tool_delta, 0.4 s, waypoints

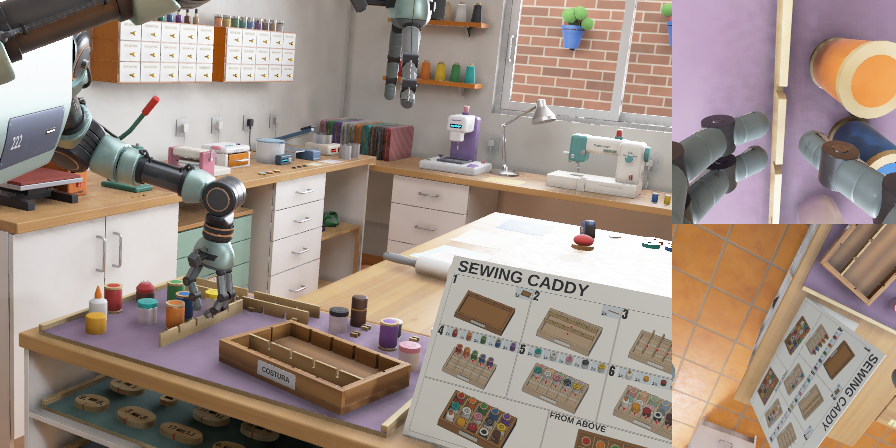R 95 62 1159, 0 100 0, -1 0 100, 126, tips 0 -75 146, 12 74 147, -12 74 147. L -225 540 1623, -13 99 7, -88 -15 45, 17, tips 0 18 145, 12 -17 146, -12 -17 146. Base. Camera 1436, 2 21 98, 100 -7 0

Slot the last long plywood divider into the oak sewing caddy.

R500500500500500500500 L500497518500500500490t500495500i500505500m500505500 B500500500
